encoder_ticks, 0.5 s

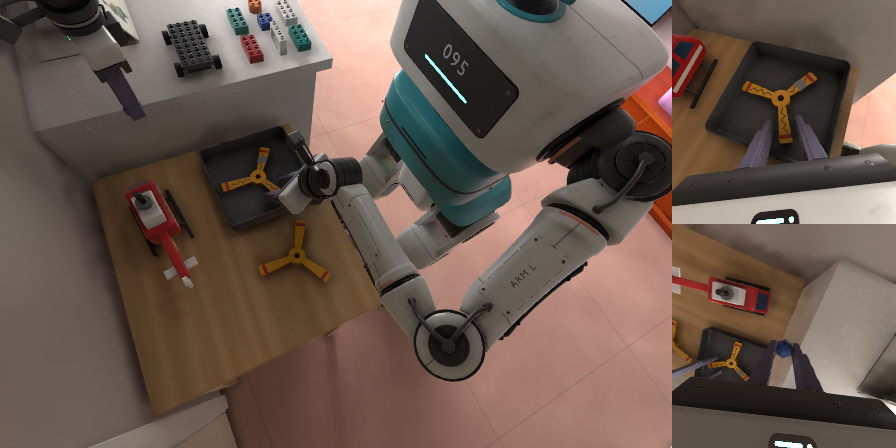R joints 94 42 -86 69 91 -97 -161, 566 -313 191, -1 0 -100, 15 -99 0, 30. L joints 65 17 -96 110 -135 57 35, 370 -121 26, 22 -52 -83, -91 -40 1, 42. Torso joints 330. Base. Camera 523 232 721, -30 -28 -91, -85 50 13
3117,2522,1067,2834,3078,939,213,30,2791,2237,960,3301,509,2701,2451,42,330,0,0,2048

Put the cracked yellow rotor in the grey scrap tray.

3118,2521,1067,2834,3078,938,214,0,2867,2322,999,3403,611,2748,2437,42,330,0,0,2048
